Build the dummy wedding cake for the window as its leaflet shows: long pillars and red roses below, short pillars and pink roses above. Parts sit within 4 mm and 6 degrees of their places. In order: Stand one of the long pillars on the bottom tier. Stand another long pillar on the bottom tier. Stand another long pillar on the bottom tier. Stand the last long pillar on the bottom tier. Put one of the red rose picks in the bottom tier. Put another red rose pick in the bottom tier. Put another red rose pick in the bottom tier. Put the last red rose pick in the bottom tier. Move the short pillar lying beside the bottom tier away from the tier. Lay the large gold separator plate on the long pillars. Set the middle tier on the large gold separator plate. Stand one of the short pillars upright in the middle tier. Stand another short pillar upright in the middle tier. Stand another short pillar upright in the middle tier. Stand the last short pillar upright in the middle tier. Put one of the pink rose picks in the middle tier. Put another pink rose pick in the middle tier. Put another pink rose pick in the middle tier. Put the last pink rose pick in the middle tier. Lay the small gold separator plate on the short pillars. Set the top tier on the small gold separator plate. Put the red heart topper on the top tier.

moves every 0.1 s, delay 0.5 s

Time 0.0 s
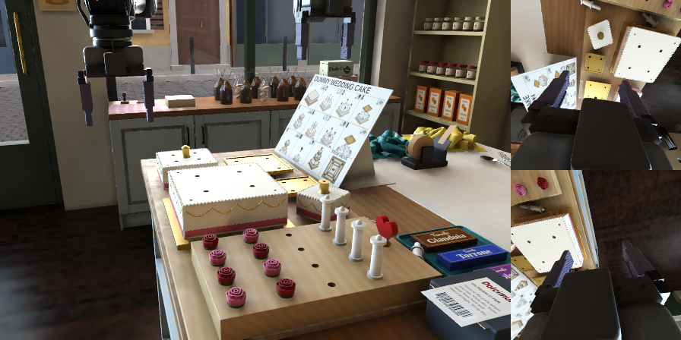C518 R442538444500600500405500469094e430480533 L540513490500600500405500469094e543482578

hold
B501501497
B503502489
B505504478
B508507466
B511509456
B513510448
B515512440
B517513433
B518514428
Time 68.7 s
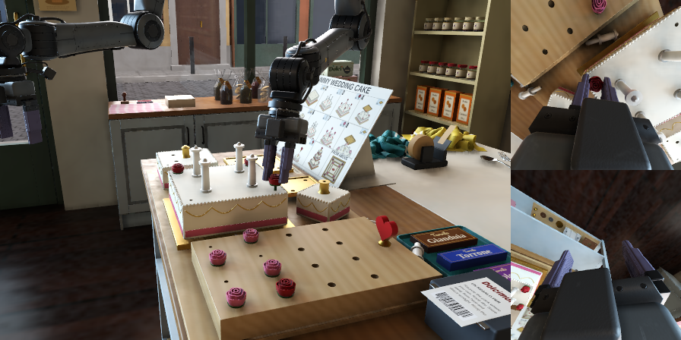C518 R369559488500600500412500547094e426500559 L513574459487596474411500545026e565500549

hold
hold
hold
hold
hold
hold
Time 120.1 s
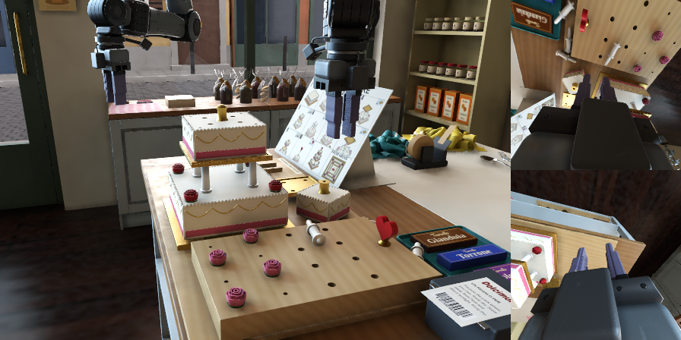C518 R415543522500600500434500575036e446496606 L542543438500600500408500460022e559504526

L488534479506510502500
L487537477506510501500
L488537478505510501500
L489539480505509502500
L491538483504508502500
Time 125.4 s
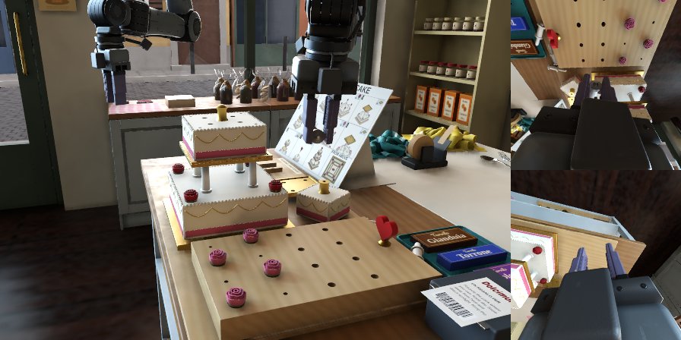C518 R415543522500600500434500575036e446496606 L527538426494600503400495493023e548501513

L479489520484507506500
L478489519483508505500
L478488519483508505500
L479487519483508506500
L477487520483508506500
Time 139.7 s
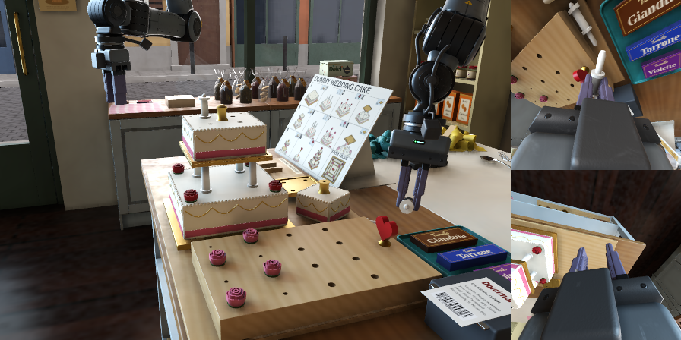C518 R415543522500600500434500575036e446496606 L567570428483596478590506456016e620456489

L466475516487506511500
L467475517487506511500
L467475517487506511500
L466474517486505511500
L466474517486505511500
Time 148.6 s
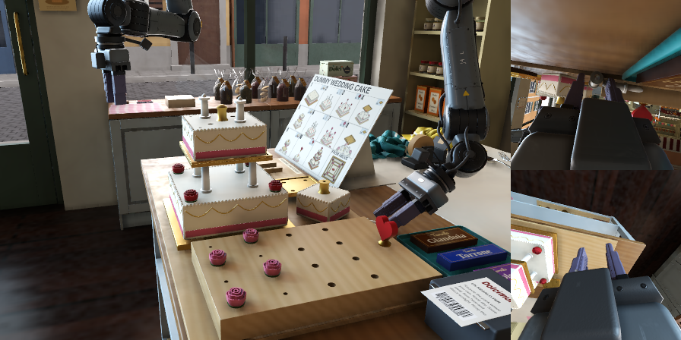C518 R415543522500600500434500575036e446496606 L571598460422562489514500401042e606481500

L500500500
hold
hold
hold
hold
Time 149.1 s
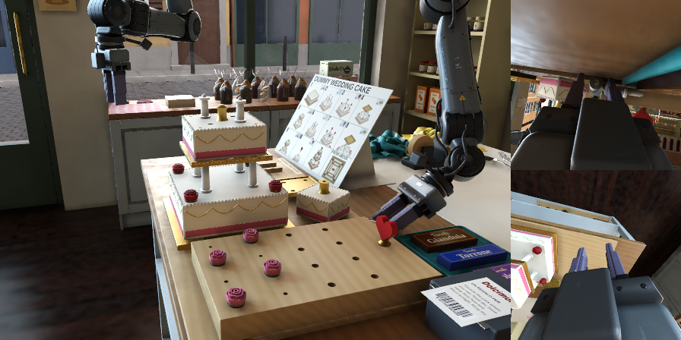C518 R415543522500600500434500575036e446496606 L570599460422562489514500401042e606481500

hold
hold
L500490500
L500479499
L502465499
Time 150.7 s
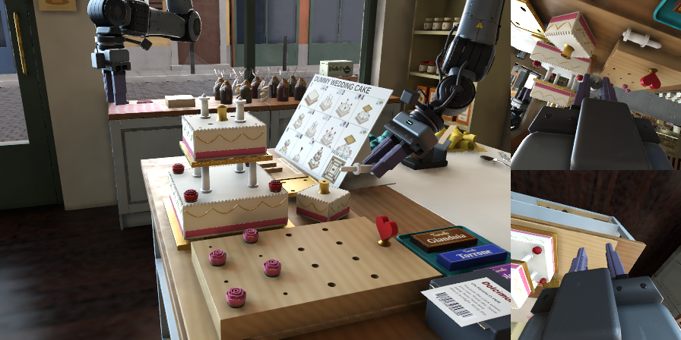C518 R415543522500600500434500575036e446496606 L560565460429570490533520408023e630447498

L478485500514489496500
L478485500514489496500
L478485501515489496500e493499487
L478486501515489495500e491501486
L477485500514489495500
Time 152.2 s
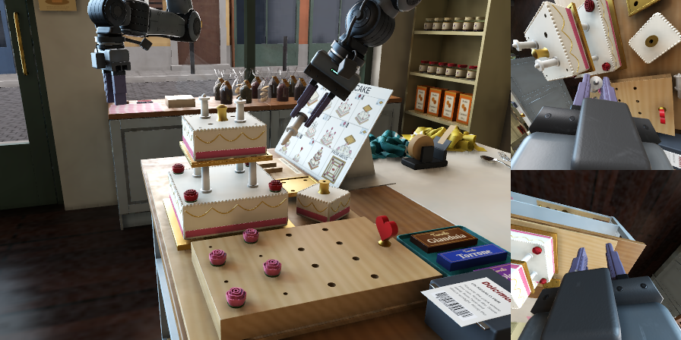C518 R415543523500600500434500575036e446496606 L523540462448584516583554484023e619448482

L477483501515489495500
L477484501515489496500
L477484502514489496500
L476483502514489496500
L476483501514489496500e481500488
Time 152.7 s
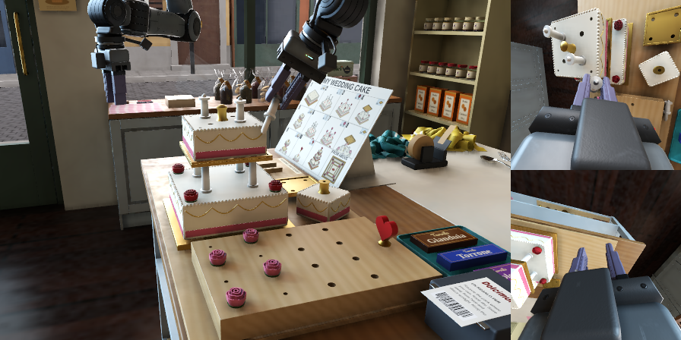C518 R415543522500600500434500575036e446496606 L510531463450582529587547517023e609451474

L476483501514489496500
L477484501514489496500
L477486501515489496500
L477489501515489496500
L477498501514489496500
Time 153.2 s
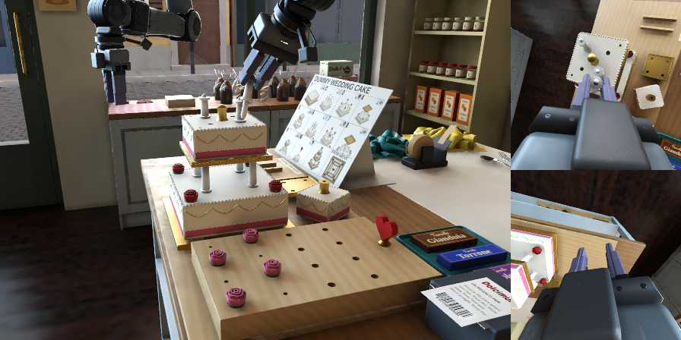C518 R415543522500600500434500575036e446496606 L497521464450577540583531546023e598453467

L478509501512490496500
L485519501508494497500
L493522500504497499500
L499515500
hold
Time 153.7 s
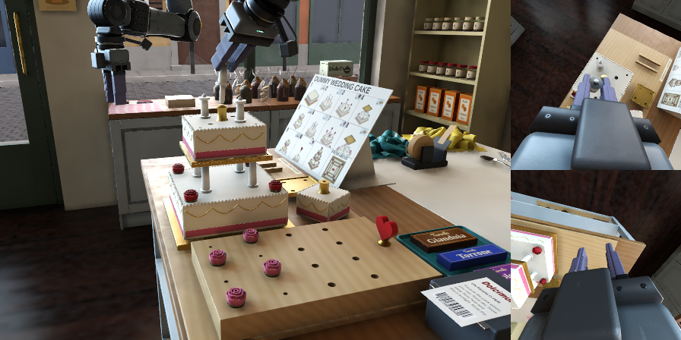C518 R415543522500600500434500575036e446496606 L485515465446568549573508568023e587456464

hold
hold
hold
L500501499
L500503498500500499500
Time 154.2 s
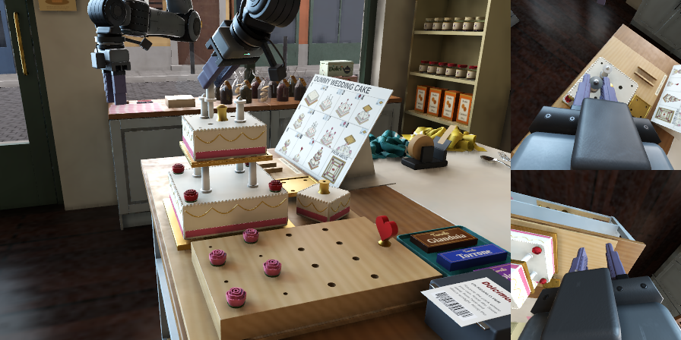C518 R415543522500600500434500575036e446496606 L480523465445566551568500573023e582460464

L500505498
L500505499
L500505500
L500506500
L500506500
L500505500
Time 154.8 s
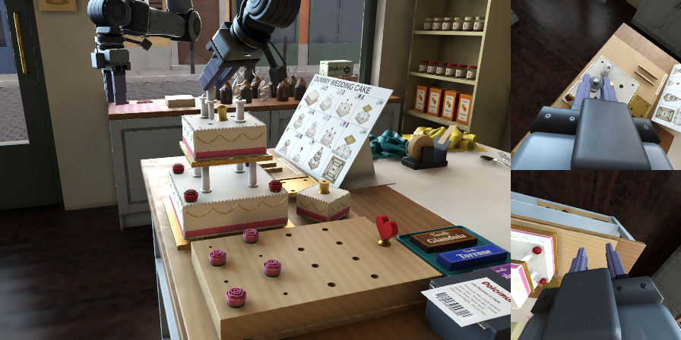C518 R415543522500600500434500575036e446496606 L480524464445566551568500573023e581460464

L500506500
L500506500
L500505500
L500505500
L500506500
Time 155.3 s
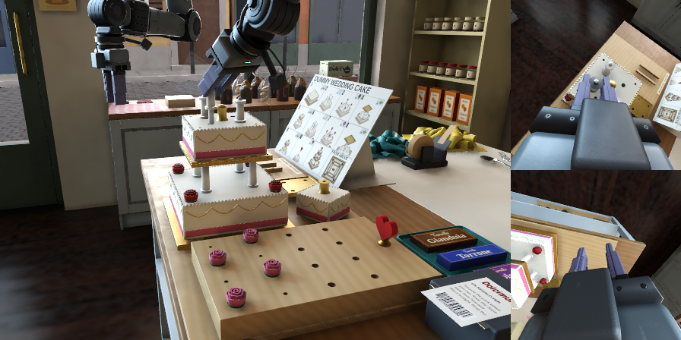C518 R415543522500600500434500575036e446496606 L480527464445566551568500573023e581461464

L500506501
L500505501
L500505500
L500506500
L500506501
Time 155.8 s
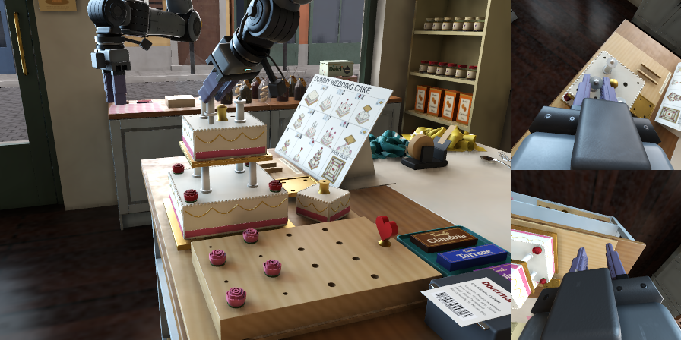C518 R415543522500600500434500575036e446496606 L480530464445566551568500573023e580463465

L500506501
L500504501
hold
hold
hold
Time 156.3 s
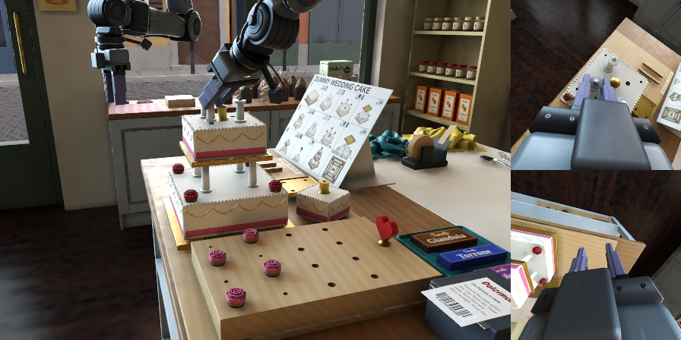C518 R415543522500600500434500575036e446496606 L480533464445566551568500573023e579464465

hold
hold
L500500501
hold
hold
L500500501500500500514
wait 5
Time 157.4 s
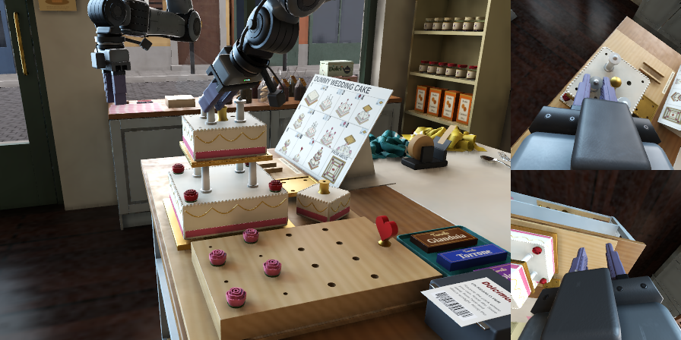C518 R415543522500600500434500575036e446496606 L480534465445567551568500573023e579464465

hold
hold
hold
hold
L500500499
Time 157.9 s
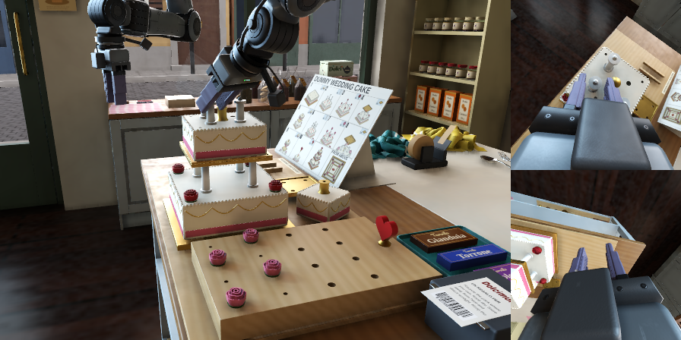C518 R415543522500600500434500575036e446496606 L480534465445566551568500573037e579464465

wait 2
L505490495
L512479491
L520471491497501499500
L527472495493502498500
L536494496490504497500
L544519494488505497500
L546531494487505497500
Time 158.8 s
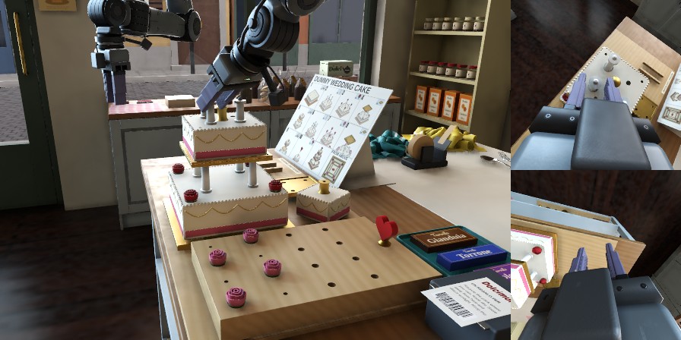C518 R415543523500600500434500575036e446496606 L482531463445566551568500573037e581462465

L546534495487505497500
L545534494487504497500
L545534494487504497500
L544534494487504497500e523494514
L545534494487504497500
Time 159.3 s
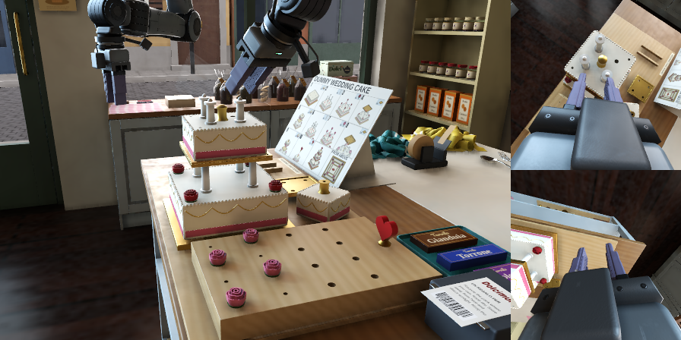C518 R415543522500600500434500575036e446496606 L501529459451577541573510568037e597456468

L545533492487505497500
L545533493487505496500
L544533493486504496500
L545533494487504497500
L545533494487504497500
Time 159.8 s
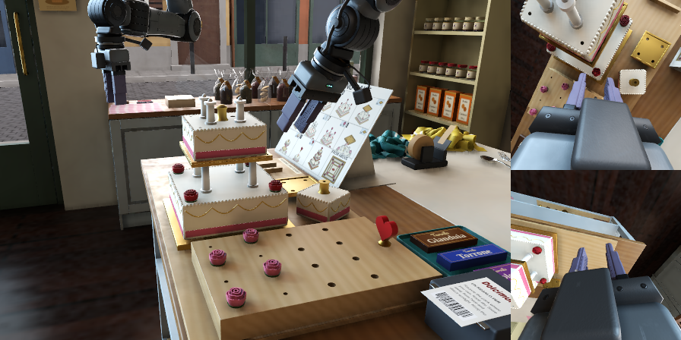C518 R415543522500600500434500575036e446496606 L525548456458587525579521558037e610454477

L544533493487504497500
L541535494488504497500
L537536495489503497500
L526532497492502498500
L514525498495501499500
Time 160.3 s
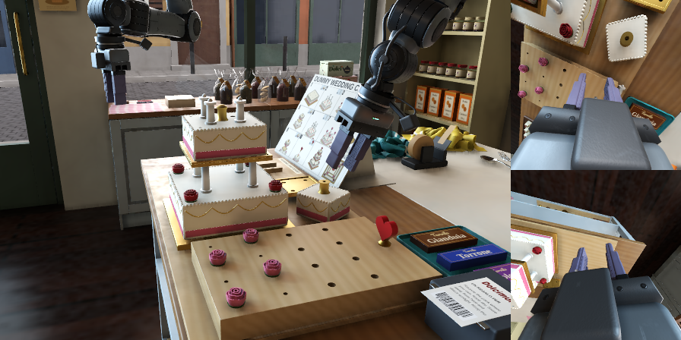C518 R415543522500600500434500575036e446496606 L550566452465594506585529544037e619453486

L504514498
L501504499499500500500
hold
L500500501
hold
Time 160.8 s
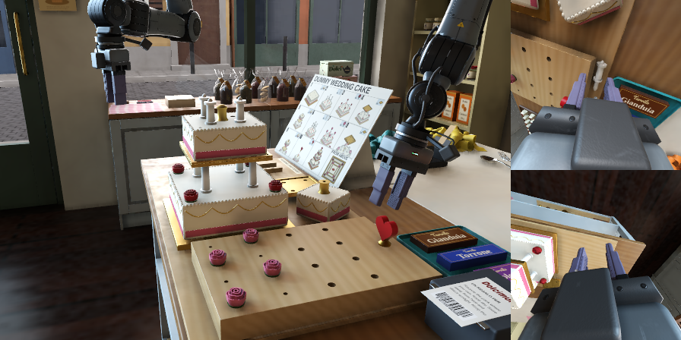C518 R415543523500600500434500575036e446496606 L569585449469595490589532533037e620459490

hold
hold
L500500500500500500484
hold
hold
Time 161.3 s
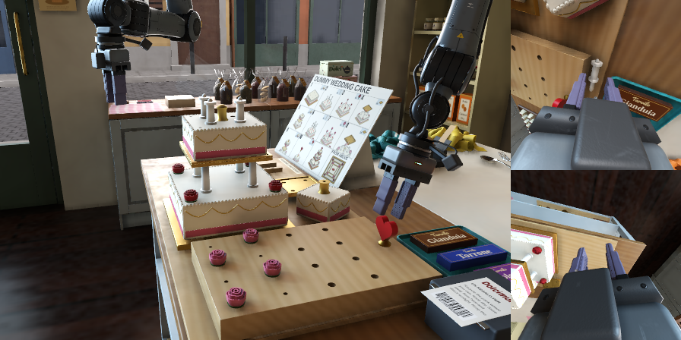C518 R415543522500600500434500575036e446496606 L570587449469595489589533532037e619459490

hold
hold
hold
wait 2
L499504499
L496511499500501500500
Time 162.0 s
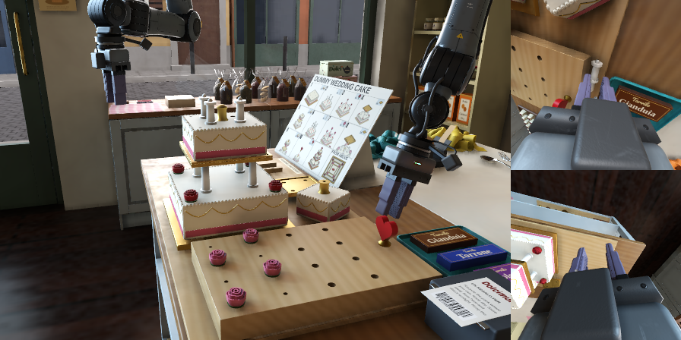C518 R415543522500600500434500575036e446496606 L570587449469595489589533532021e619459490

L494516499
L494518499
L495516498
L496514498
L497509498
L499504500
L499501500
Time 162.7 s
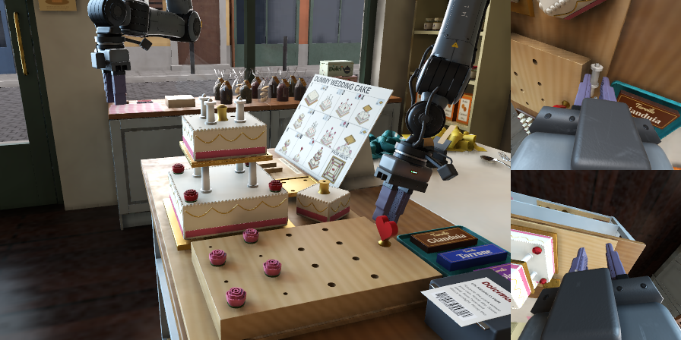C518 R415543522500600500434500575036e446496606 L568593449469595489589533531021e615464489

hold
hold
L499500500500500500480
hold
hold
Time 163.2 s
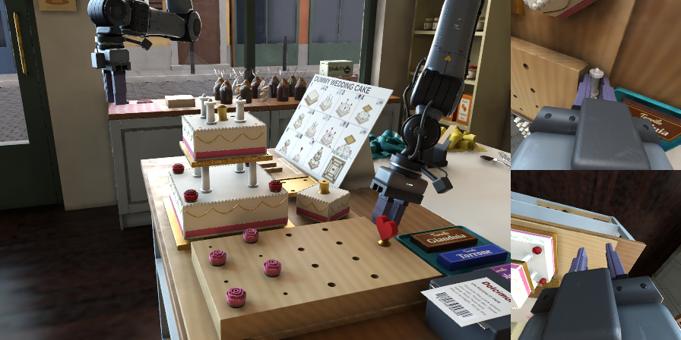C518 R415543522500600500434500575036e446496606 L567597448469595489589532531021e612468489

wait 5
L500491500
L501480501
L506471505502499502500
L507466511505498505500e521474502
L494468513509497508500
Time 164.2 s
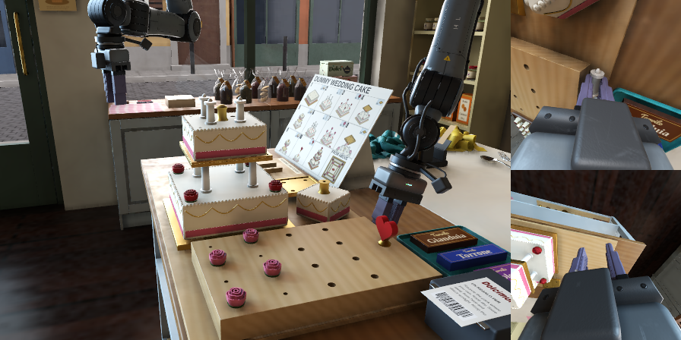C518 R415543522500600500434500575036e446496606 L566597448469595489589533531015e612468489

L477473513512495510500
L468475514513494511500
L469475514513494511500
L471474513513494511500
L469474513513494511500
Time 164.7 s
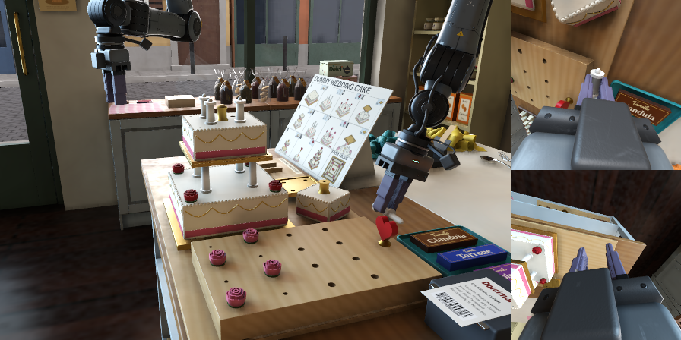C518 R416543522500600500434500575036e446496606 L567582452464593495586536537015e621456490

L469474513513495511500
L470474513513495511500
L470473513513494512500
L470474513513494512500
L470474512512494511500
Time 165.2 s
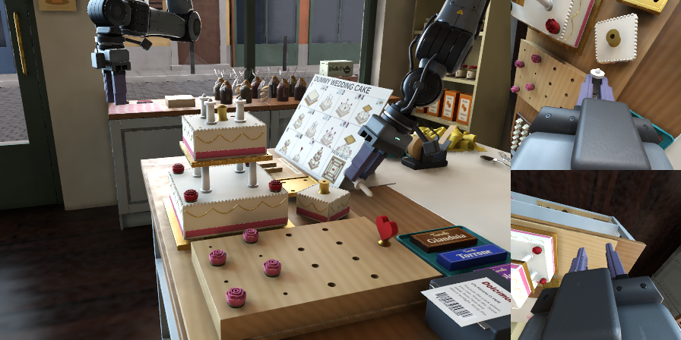C518 R415543522500600500434500575036e446496606 L550568460445583511572541556015e622454490

L470473512512494511500
L471472512513494511500
L471473512513494511500
L470473512513494512500
L470473512513494512500
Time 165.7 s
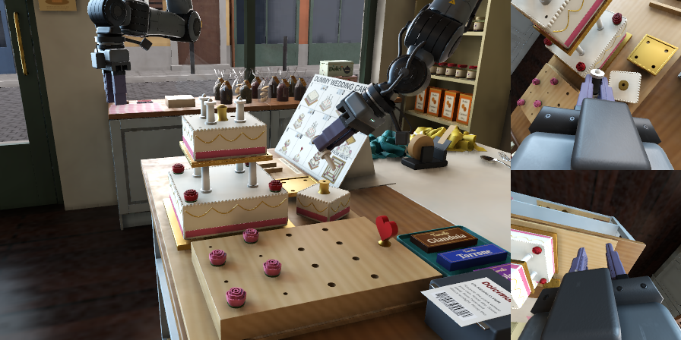C518 R415543522500600500434500575036e446496606 L533553467428565522557538573015e622454490

L471472512512494511500
L471472511512494511500
L471473510513494511500e498507504
L472473511513494511500
L472473510512494511500
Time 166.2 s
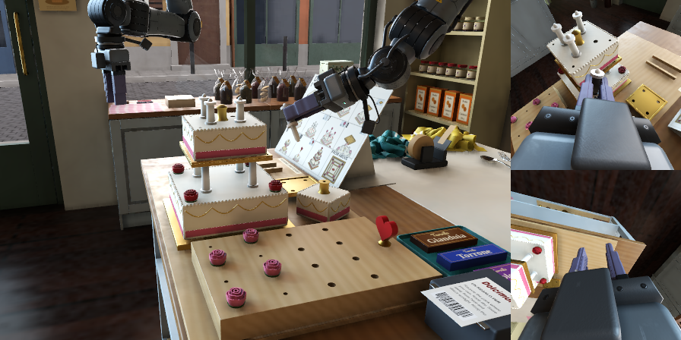C518 R415543522500600500434500575036e446496606 L517538474413542526540529587015e623457493

L472478510512494511500
L473490510512494511500
L475502509511494510500
L484514506507496506500
L494519503503498503500
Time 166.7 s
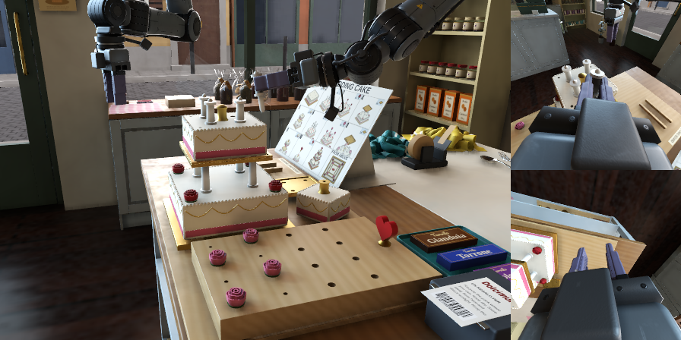C518 R415543522500600500434500575036e446496606 L501523480404517523526513596015e621462496

L499513500
L500505500
hold
hold
hold
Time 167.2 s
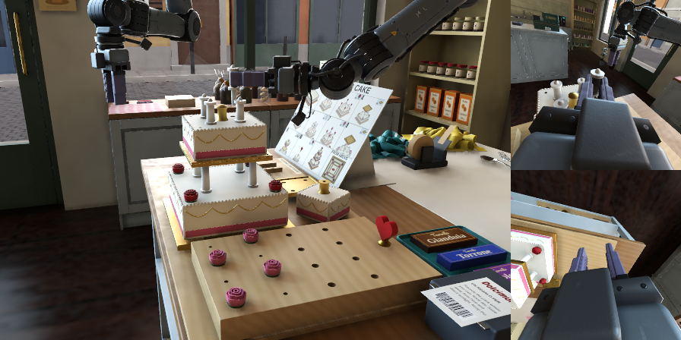C518 R415543522500600500434500575036e446496606 L490525484401500517517500599015e614474500

L500501500
L500503500499500502500
L500504500499500504500
L499505500
L500506500
L500506500
L500505500
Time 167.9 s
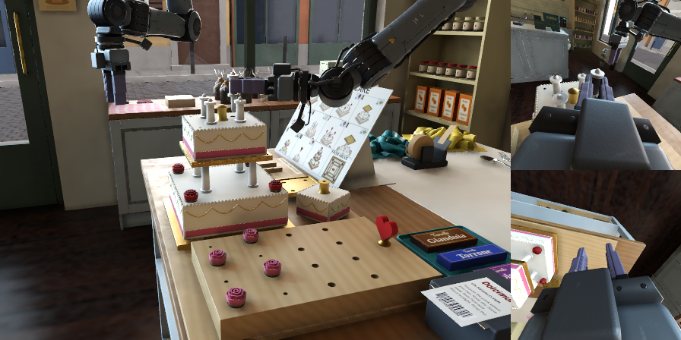C518 R415543522500600500434500575036e446496606 L491527484401499517517501599015e613475501

L500505500
L500506500
L499506500
L499506500
L500506500
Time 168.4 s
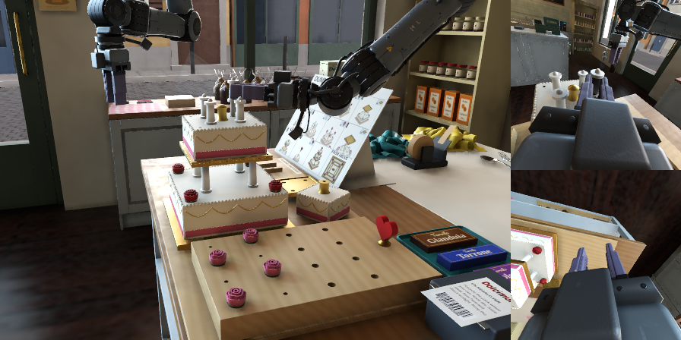C518 R415543522500600500434500575036e446496606 L490530484401496516516502599015e612477501

L500505501
L499505501
L499506501
L499506501
L499506500
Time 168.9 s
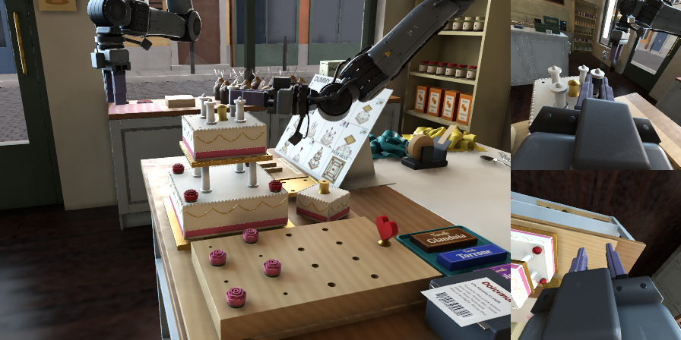C518 R415543522500600500434500575036e446496606 L490533484401496516516502599015e610478501

L500506500
L500505500
hold
hold
hold
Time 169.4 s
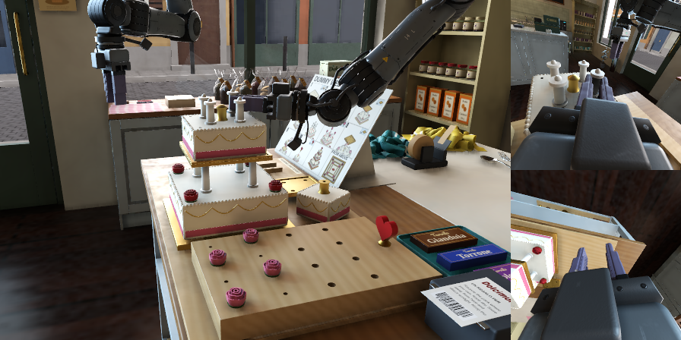C518 R415543522500600500434500575036e446496606 L490536484401496516516502599015e608480501

L500500500500500500518
hold
hold
hold
hold
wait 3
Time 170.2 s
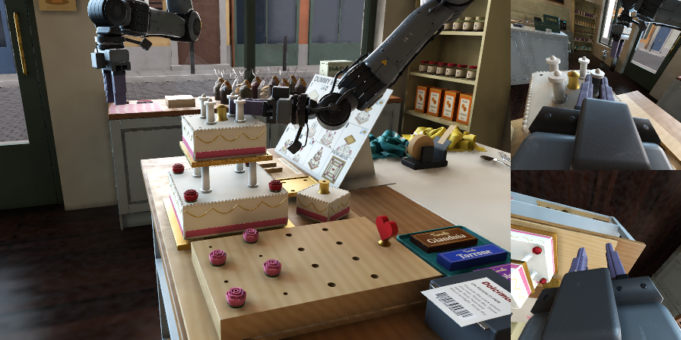C518 R415543522500600500434500575036e446496606 L490537484401496516516502599020e608480501

R500487500 L505498499
R500474500 L511496498
R500471500 L512496498
R500476500 L511496499
R500486500 L506498499
R500495500
hold
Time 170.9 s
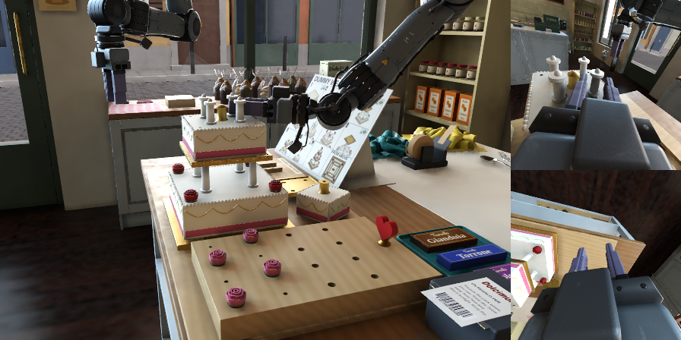C518 R415539523500600500434500575036e444496606 L492537484401497516516502599033e609479501

R500500500
L500499500
R500495500e499495500 L500494500e500493497
R500487500e500487500 L500487500e500485497
R500480499e500481500 L500480500e500480499
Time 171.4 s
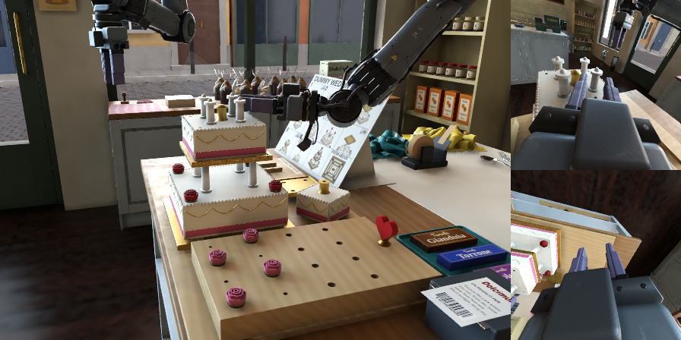C518 R415531522500600500434500575036e442497606 L495536483401496516516502599033e611477501

R500478500e500479500 L500478500e500479501
R500480500e500479500 L500480500e499480501
R500486500e501484501 L500486500e498485500
hold
hold
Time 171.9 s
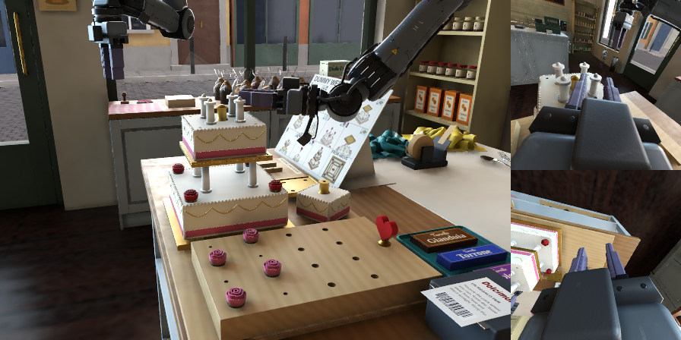C518 R415525522500600500434500575036e441492606 L495530483401496516516502599033e612472501

hold
hold
hold
B500500501
B499498504
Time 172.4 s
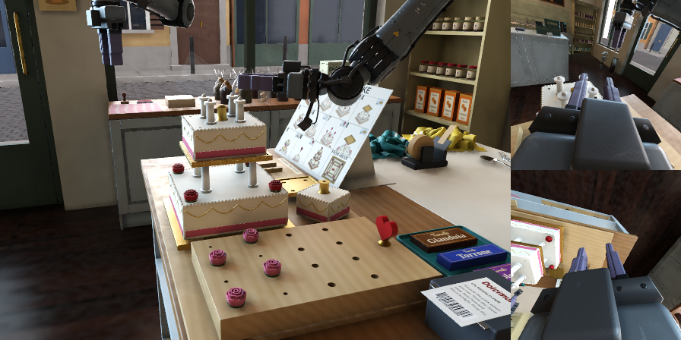C518 R415519522500600500434500575036e442485606 L495524483401496517516502599033e611466501

B499496509
B498494516
B498492522
B497490527
B496487533
B496485539
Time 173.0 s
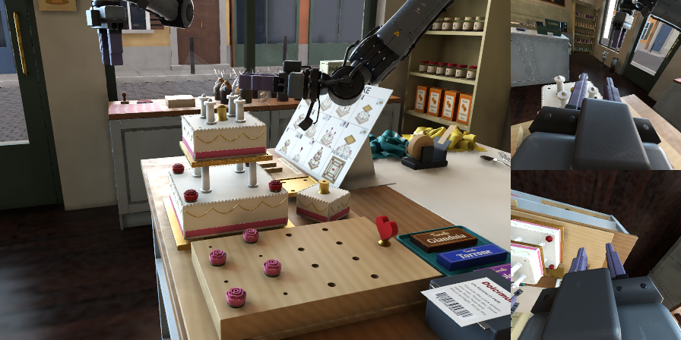C518 R415519522500600500433500574036e440485605 L496524483401496515515502599033e611466503

B496483544
B496481549
B495479553
B494478558
B494476562
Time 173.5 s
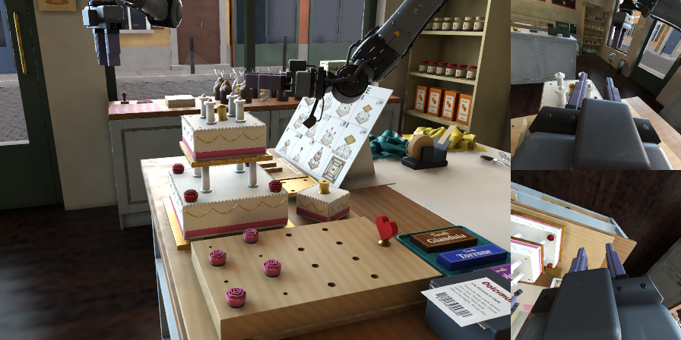C518 R415519515500600500425500566036e430485601 L499524486400496504504502600033e612466519

B494475566
B494473570
B494472573
B494471576
B493470578
